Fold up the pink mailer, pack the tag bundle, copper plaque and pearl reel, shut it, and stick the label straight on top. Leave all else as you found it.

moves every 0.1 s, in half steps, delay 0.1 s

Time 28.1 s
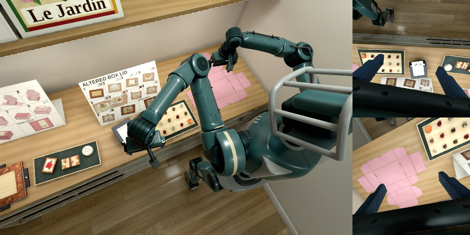C566 R570674394500600500403500476110e644629387 L488667291500600500403500475110e528620354

R484496514502492510500e504518505
R478494523503488516500e502530508
R472492535504484522500e501540511
R472488548508482527500e503544512
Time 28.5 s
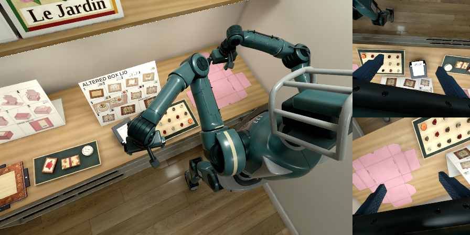C566 R566674397491600501405492469110e644632387 L488667291500600500403500475110e528620354

R473488561510482531500e508554512
R478490576512484532500e507566510
R490496593514488531500e512574508
R503504607518492529500e513576505 Le500500500
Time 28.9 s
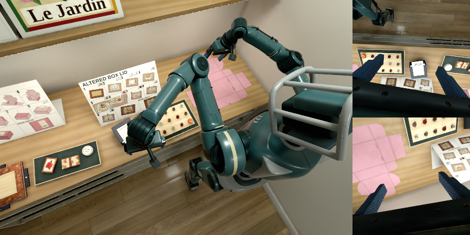C566 R561671411470595506413476457110e645644390 L488667291500600500403500475110e528620354

R522518620519494527500e518580501
R546536628521500521500e519584498
R570556633520504515500e521586493
R590576628519508507500e522586485
